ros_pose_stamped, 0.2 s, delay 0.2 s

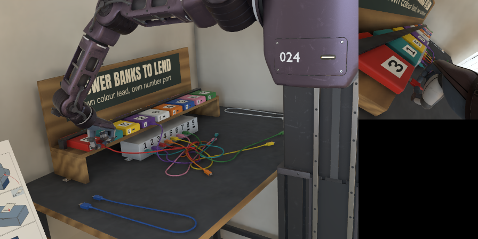R 43 -626 939, -7 -8 -99, -100 6 7, 3, tips 14 27 90, 15 48 91, 6 38 53, -9 36 47, -18 35 43. Base. Camera 752 205 1322, -76 -58 -29, -58 81 -9
pose: {position: {x: 0.0428, y: -0.6265, z: 0.9392}, orientation: {x: 0.685, y: -0.727, z: 0.006, w: 0.055}}
gripper: {position: 0.0030}
thumb: {thumb_x: 0.0136, thumb_y: 0.0274, thumb_z: 0.0904}
index: {index_x: 0.0155, index_y: 0.0479, index_z: 0.0914}
middle: {middle_x: 0.0055, middle_y: 0.0382, middle_z: 0.0528}
ring: {ring_x: -0.0089, ring_y: 0.0359, ring_z: 0.0473}
little: {little_x: -0.0183, little_y: 0.0351, little_z: 0.0428}
base: {forward: 0.0000, left: 0.0000, turn_left: 0.000}

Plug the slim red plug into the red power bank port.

pose: {position: {x: 0.0427, y: -0.6299, z: 0.9383}, orientation: {x: 0.681, y: -0.726, z: 0.037, w: 0.088}}
gripper: {position: 0.0003}
thumb: {thumb_x: 0.0160, thumb_y: 0.0404, thumb_z: 0.0839}
index: {index_x: 0.0180, index_y: 0.0354, index_z: 0.0829}
middle: {middle_x: 0.0056, middle_y: 0.0378, middle_z: 0.0527}
ring: {ring_x: -0.0090, ring_y: 0.0362, ring_z: 0.0472}
little: {little_x: -0.0180, little_y: 0.0351, little_z: 0.0428}
base: {forward: -0.0001, left: -0.0001, turn_left: 0.000}
